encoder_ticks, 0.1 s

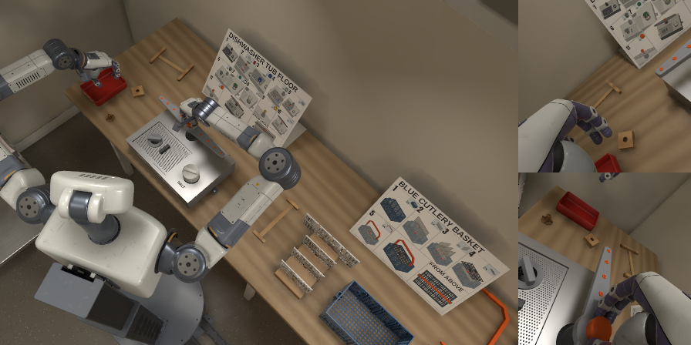R joints 113 26 -116 100 97 -37 19, 554 6 167, 0 0 -100, 58 81 0, 21, tips 16 28 124, 24 64 125, 7 65 125, -10 42 56, -22 42 51. L joints 123 67 -119 99 102 -52 1, 576 330 218, 0 0 -100, -88 47 0, 46, tips 15 -16 124, 24 -78 125, 6 -77 125, -10 -40 66, -21 -39 59. Torso joints 698. Base. Camera -139 -394 1478, 41 7 -91, 34 -94 8
3331,2348,732,3182,3147,1631,2262,21,16,28,124,24,64,125,7,65,125,-10,42,56,-22,42,51,3445,2805,691,3173,3207,1451,2064,46,15,-16,124,24,-78,125,6,-77,125,-10,-40,66,-21,-39,59,698,0,0,2048

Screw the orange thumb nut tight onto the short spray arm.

3361,2319,715,3234,2938,1556,2664,6,19,62,110,21,47,119,6,49,118,-10,42,56,-22,41,51,3444,2805,691,3174,3206,1453,2065,46,15,-16,124,24,-77,125,6,-78,125,-10,-40,66,-21,-39,59,699,0,0,2048
